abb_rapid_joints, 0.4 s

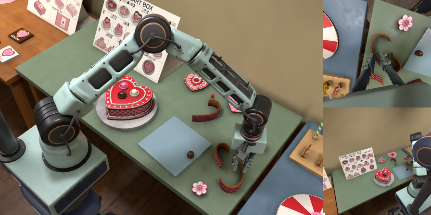R joints 23 50 -38 89 37 54 77, 399 -411 77, 0 1 -100, -49 87 1, 18. Torso joints 417. Base. Camera -253 -627 1074, 51 44 -74, 65 -76 -1
MoveAbsJ [22.8,50.1,-38.5,89.0,36.6,54.3,77.3], vmax, fine, tool0;
g_MoveTo 18.2;
Set_torso [416.9];
Set_base [0.0,0.0,0.0];

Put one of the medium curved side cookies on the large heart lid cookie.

MoveAbsJ [24.6,52.0,-39.3,86.2,38.1,55.5,81.4], vmax, fine, tool0;
Set_base [-0.1,0.2,0.0];
